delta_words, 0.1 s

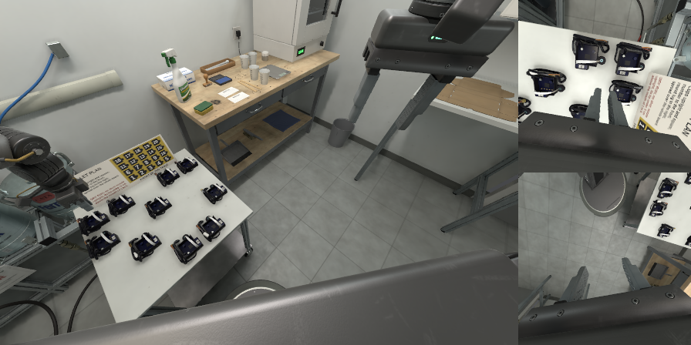R 189 158 240, 0 100 0, -96 0 26, 62. L -630 575 304, -6 100 -6, -66 1 75, 14. Base. Head -9 51. Camera 1466, 0 78 63, 100 0 0

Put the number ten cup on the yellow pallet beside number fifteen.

R right 0 L left 35 down 50 away 3 ccw 3 B500500500 E499500
